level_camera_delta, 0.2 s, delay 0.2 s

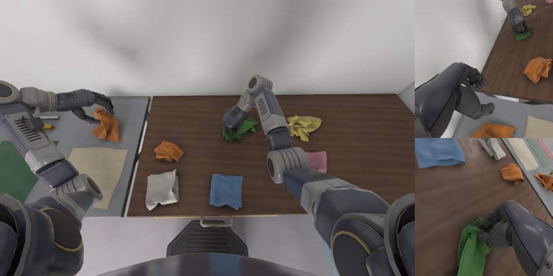R 120 636 437, 12 99 5, -90 13 -42, 1, tips 15 38 125, 21 54 126, 4 54 125, -13 47 121, -28 49 109. L -371 469 391, 19 97 15, -75 25 -61, 40, tips 15 -19 125, 21 -74 126, 4 -75 125, -12 -75 122, -28 -77 109. Base. Head 0 57. Camera 1471, 0 84 54, 100 0 0

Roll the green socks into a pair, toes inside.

R497492498507500484499t506542477i498474487m501488494r500500500l500500500 L500500500500500500499t500500500i500500500m500500500r500499500l500499500
